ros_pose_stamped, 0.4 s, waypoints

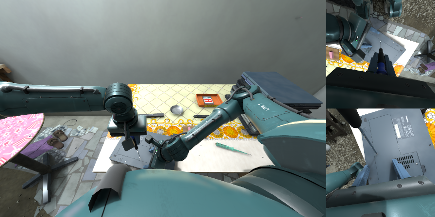R 316 -34 39, 33 47 -82, 82 -57 1, 66. L 339 2 191, 1 1 -100, 29 96 1, 17. Base. Head -20 45. Camera 105 -28 573, 67 -24 -71, -34 -94 0
right_pose: {position: {x: 0.3164, y: -0.0337, z: 0.0391}, orientation: {x: -0.845, y: -0.442, z: -0.269, w: 0.136}}
right_gripper: {position: 0.0656}
left_pose: {position: {x: 0.3390, y: 0.0023, z: 0.1905}, orientation: {x: 0.145, y: 0.989, z: 0.003, w: 0.002}}
left_gripper: {position: 0.0166}
base: {forward: 0.0000, left: 0.0000, turn_left: 0.000}
head: {pan: -0.351, tilt: 0.784}

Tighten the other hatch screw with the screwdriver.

right_pose: {position: {x: 0.3171, y: -0.0341, z: 0.0360}, orientation: {x: -0.845, y: -0.443, z: -0.269, w: 0.132}}
right_gripper: {position: 0.0657}
left_pose: {position: {x: 0.3385, y: 0.0059, z: 0.1908}, orientation: {x: -0.337, y: 0.941, z: 0.002, w: 0.005}}
left_gripper: {position: 0.0000}
base: {forward: 0.0000, left: -0.0001, turn_left: 0.000}
